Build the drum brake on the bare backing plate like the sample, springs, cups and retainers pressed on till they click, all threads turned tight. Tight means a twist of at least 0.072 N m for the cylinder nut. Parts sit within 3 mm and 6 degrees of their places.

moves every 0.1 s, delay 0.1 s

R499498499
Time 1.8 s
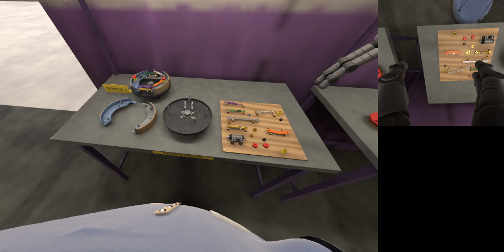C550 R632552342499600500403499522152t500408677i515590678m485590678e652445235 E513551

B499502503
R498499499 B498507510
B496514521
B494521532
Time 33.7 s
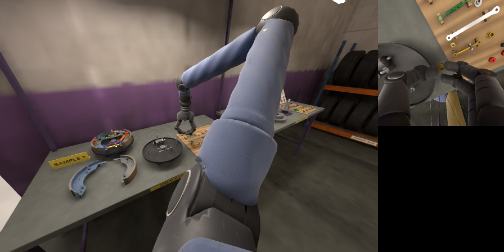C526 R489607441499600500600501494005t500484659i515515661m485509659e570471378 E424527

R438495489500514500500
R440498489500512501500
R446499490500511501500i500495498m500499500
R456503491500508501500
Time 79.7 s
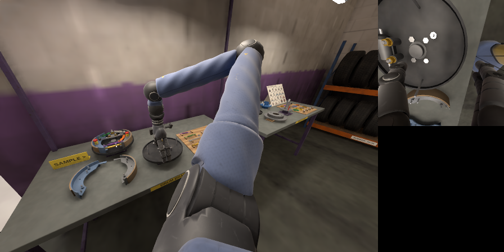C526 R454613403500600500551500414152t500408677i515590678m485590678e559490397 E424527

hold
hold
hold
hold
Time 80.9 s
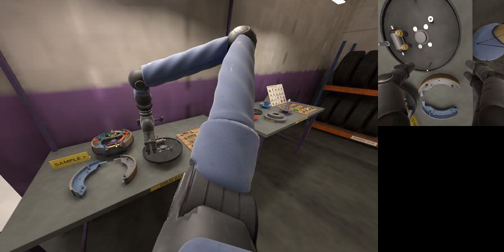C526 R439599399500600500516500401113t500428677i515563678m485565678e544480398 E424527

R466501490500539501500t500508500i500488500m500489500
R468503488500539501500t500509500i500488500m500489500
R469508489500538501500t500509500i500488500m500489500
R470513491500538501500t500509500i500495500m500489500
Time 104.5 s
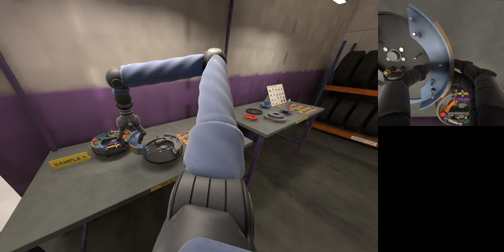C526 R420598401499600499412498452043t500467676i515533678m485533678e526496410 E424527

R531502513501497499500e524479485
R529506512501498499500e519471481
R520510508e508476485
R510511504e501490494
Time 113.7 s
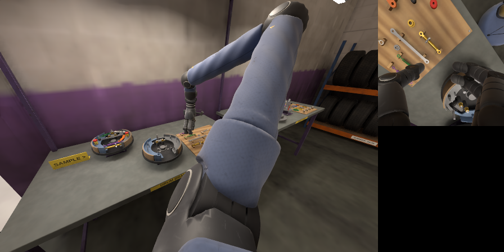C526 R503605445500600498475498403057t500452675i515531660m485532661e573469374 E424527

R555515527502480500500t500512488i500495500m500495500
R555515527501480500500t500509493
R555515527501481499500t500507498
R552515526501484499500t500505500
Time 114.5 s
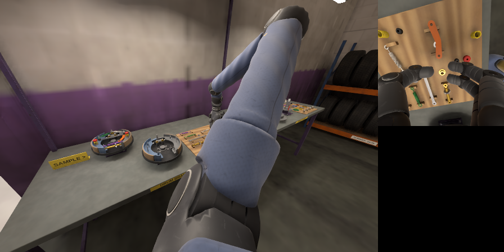C526 R548619469499600499526499404027t500474658i515523660m485524660e574472375 E424527

R512515505t500500501i500500501m500500501
R504510501501499500500
Ri500501500
Rm500501500
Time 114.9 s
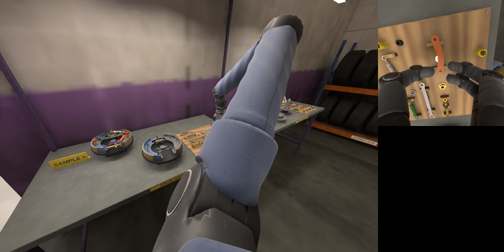C526 R555626472500600499531499405025t500475659i515523660m485523660e575476378 E424527

hold
hold
hold
R499499499
R498500499
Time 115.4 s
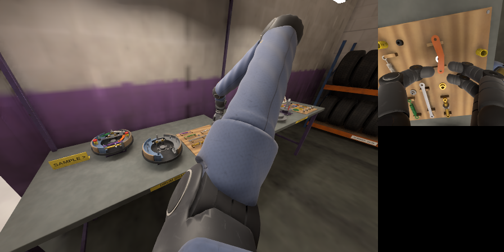C526 R555626472500600500531500405026t500475659i515523660m485524660e575476378 E424527

hold
hold
hold
R500505499
R500512499500501500500
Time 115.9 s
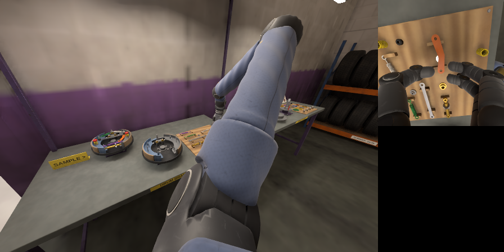C526 R554626472500600500531500405026t500475659i515523660m485524660e575476379 E424527

R499515499
R499514499
R500510499
R500507499
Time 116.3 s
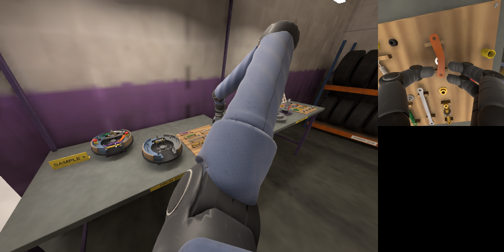C526 R554632472500600499530499405026t500475659i515523660m485524660e575479381 E424527

R499504499
R499502499
hold
R500499499
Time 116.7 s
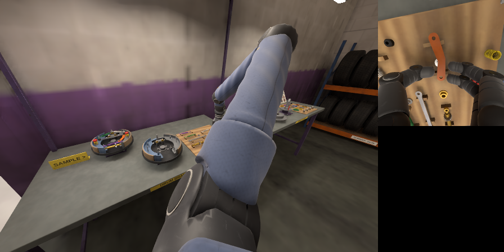C526 R554635472500600500530500405026t500475659i515523660m485524660e575481382 E424527

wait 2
Rt500505500i500495501m500495500
hold
Rt500505500i500495500m500495500
Rt500503500i500494500m500495500
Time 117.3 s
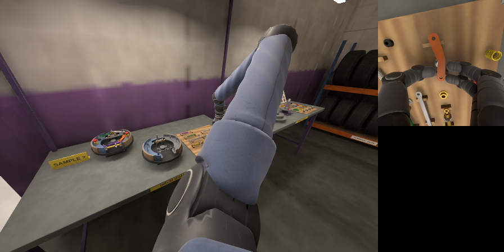C526 R554635472500600500530500405018t500479659i515519661m485520660e575481382 E424527

Rt500503500i500494500m500495500
Rt500503500i500495500m500495500
Rt500500499i500494500m500498500
Rt500501498i500498499m500499499
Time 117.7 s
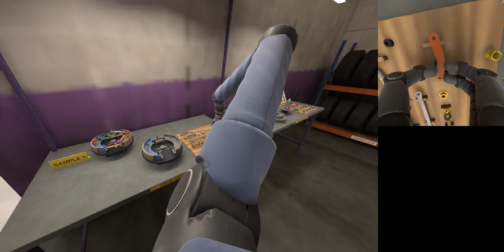C526 R554635472500600500530500405011t500481660i515514661m485516661e575481382 E424527

Rt500504497i500497498m500497498
Rt500506496i500497497m500496497
Ri500496497m500495497
Rt500507496i500495497m500494497
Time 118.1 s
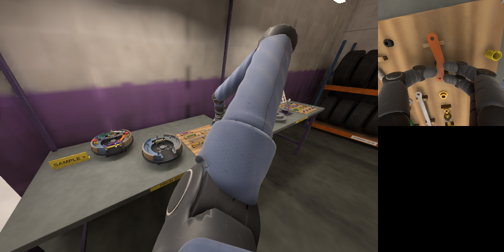C526 R554635472500600500530500405011t500481659i515513661m485515660e575481382 E424527

Rt500507497
hold
hold
R499490498
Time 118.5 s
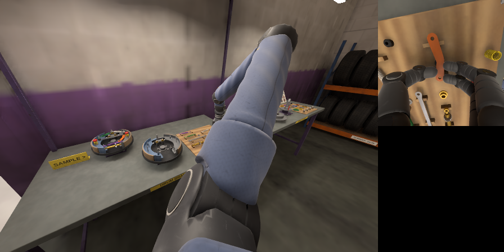C526 R554635472500600500530500405011t500481659i515513660m485515660e575481382 E424527

R497481497
R489475492500497500500
R478475487500494500500
R466477480500490500500
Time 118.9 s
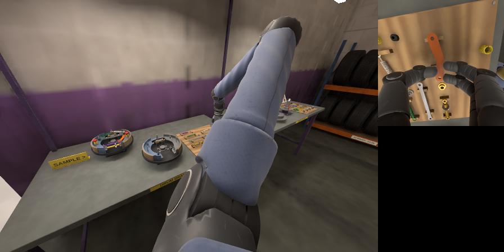C526 R549626469500600500534500406011t500481659i515513660m485515660e574475378 E424527

R457480475500487500500
R453481472499484500500
R451481471499481500500
R450480471500479500500e486486496
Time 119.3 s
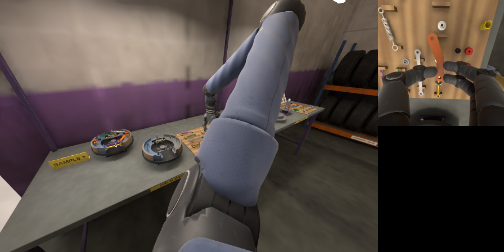C526 R530618458500600500555500417011t500481659i515513660m485515660e568465373 E424527

R449480471500478501500
R450479470499478501500
R450480470499477501500
R449483470499477501500e493499503
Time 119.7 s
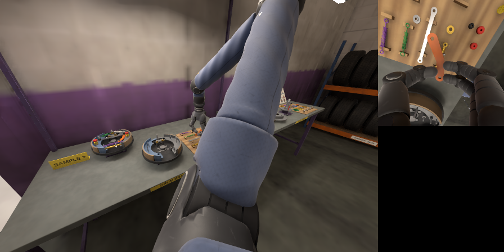C526 R512611447500600500577500436011t500481659i515513660m485515660e564459370 E424527

R448486469499478501500e508515511
R449490469499479501500e508520516
R450492470499480501500e493511516
R451495470499483500500e482504515
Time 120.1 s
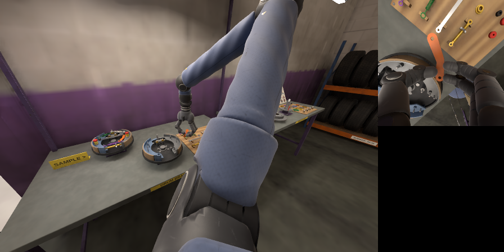C526 R487606433500600500595500468011t500481659i515513660m485515660e562461373 E424527

R455498472500486500500
R462504477500490501500
R472510483499493501500
R484514490499496501500
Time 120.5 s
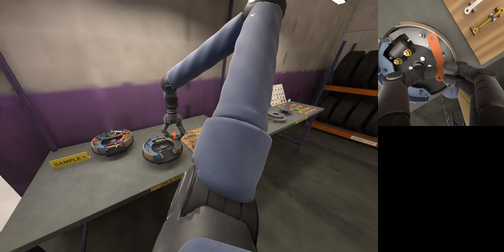C526 R471608423500600500599499484011t500481659i515513660m485515660e555462379 E424527

R494513495
R499507497
hold
hold
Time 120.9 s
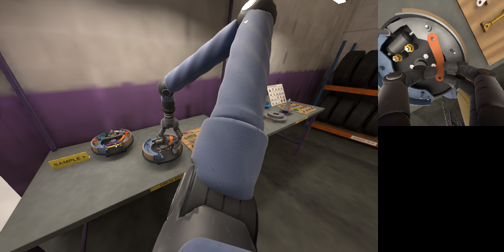C526 R469612422500600499599500485011t500481659i515513660m485515660e553464381 E424527

hold
hold
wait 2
R502498499
hold
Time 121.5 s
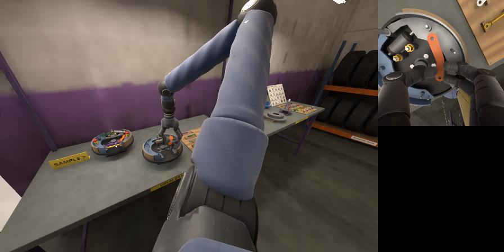C526 R469612422500600499599500485011t500481659i515513660m485515660e553465381 E424527

hold
hold
R501499498
R502500497
R502501497
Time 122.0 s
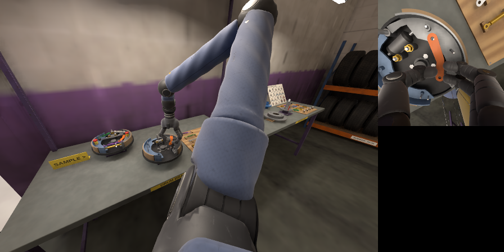C526 R469612422500600499599500485011t500481659i515513660m485515660e554464381 E424527

R502502498501500500500
R501503499
R501504499
R501504499
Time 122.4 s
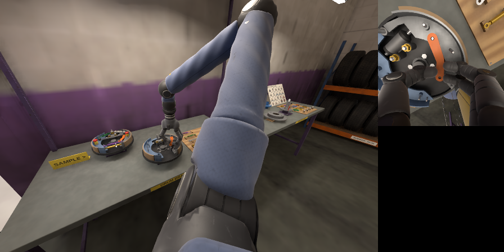C526 R470614422500600500599500485011t500481659i515513660m485515660e554465382 E424527

R501504499
R501503499
R500503498
R500504498
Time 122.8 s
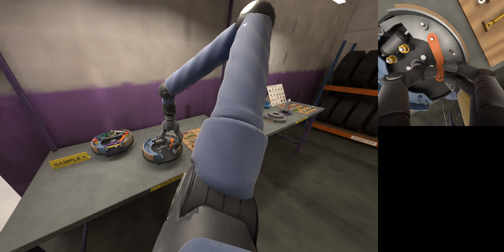C526 R470616422500600500599500485011t500481659i515513660m485515660e553466383 E424527

R501504499
R501502499
hold
hold
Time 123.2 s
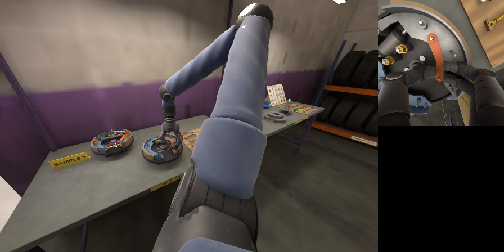C526 R470618422500600500599500485011t500481659i515513660m485515660e553467384 E424527

hold
Rt500504498i500498499m500497499
Rt500501500i500499500m500499500
Rt500498500i500502500m500502500
Rt500497500i500503500m500503500
Rt500496500i500504500m500504500
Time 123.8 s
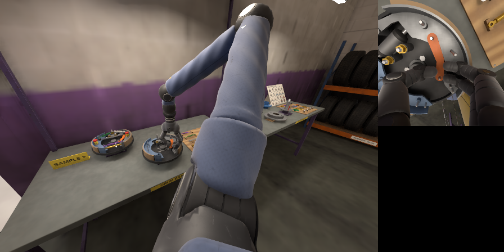C526 R470618422500600500599500485012t500480660i515513660m485516660e553467384 E424527

R501499499t500498500
Ri500504501
hold
R501494498i500504501
R501484498
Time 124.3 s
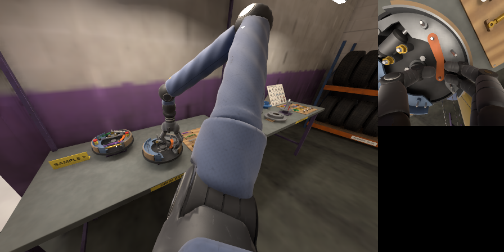C526 R470618422500600500599500485018t500477659i515516660m485519660e553467384 E424527

R499474500500503500500
R495469503500507500500t500501500
R490474508500516500500i500501500
R485485512500528501500t500502499
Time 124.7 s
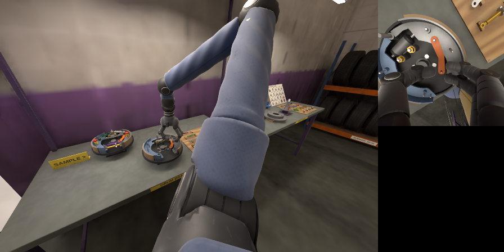C526 R468607423500600500597500477019t500478659i515519661m485519660e554463380 E424527

R483496514499536500500i500500499
R484499515499539500500
R484499513500539500500
R485499511501537500500
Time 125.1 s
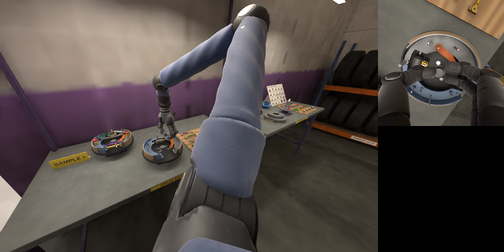C526 R460605430500600499567499426017t500479659i515519660m485519660e551470387 E424527

R486501510501534500500e489516517
R487504510501528500500
R490508508500520500500
R493511505500512501500
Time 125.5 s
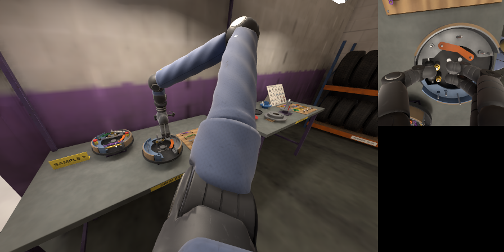C526 R455607434500600499534499406017t500479659i515519660m485519660e547474392 E424527

R497509502501506501500
R500503500501502500500
R501499498
hold
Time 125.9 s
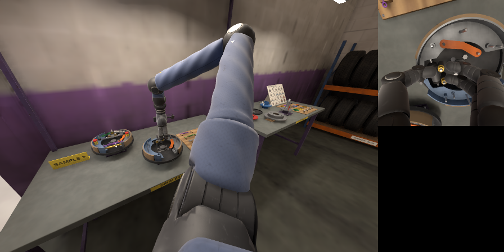C526 R454611435500600500526500403017t500479659i515519660m485519660e546478395 E424527

hold
R500502499t500501499m500499499
R500506499500499500500t500503499i500498500m500497499
R500508499t500501500i500499500m500499500
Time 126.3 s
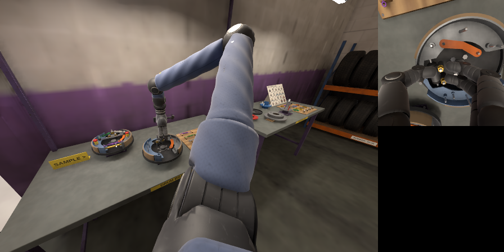C526 R454612435500600500526500404016t500480658i515519660m485518660e546479395 E424527

R501508499500499500500t500502499i500498499m500498499
R501506498t500499500i500501500m500501500
R501503498t500500501i500500501m500500501
Ri500500501m500500501
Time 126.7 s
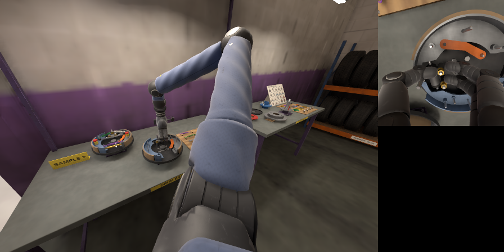C526 R454615435500600499527499404014t500481658i515518659m485518659e545480396 E424527

R500499499
R500499499
hold
Rt500504500i500496500m500496500
Rt500505500i500495500m500495500
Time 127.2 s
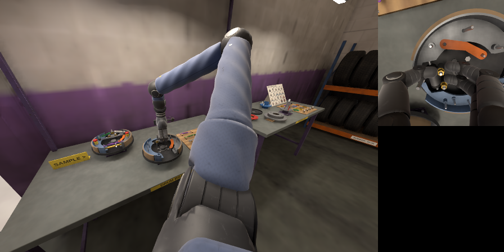C526 R453616435500600499527499404014t500481659i515518660m485518660e545480397 E424527

R501498498t500505500i500495500m500495500
Rt500504500i500495500m500495500
Rt500499500i500495500m500499500
Ri500495500
